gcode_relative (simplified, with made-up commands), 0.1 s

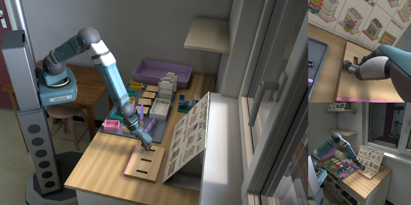R 402 -456 24, 3 8 -100, 49 -87 -5, 0, tips 53 50 114, 22 50 123, 5 40 64. Base. Camera 49 -1319 948, 34 75 -56, 92 -38 5

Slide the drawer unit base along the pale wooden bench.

G91 G1 X-5.4 Y2.5 Z-0.1 A-0.3 B0.5 C0.2 S0.0
M100 (thumb) 0.1 -1.3 0.4
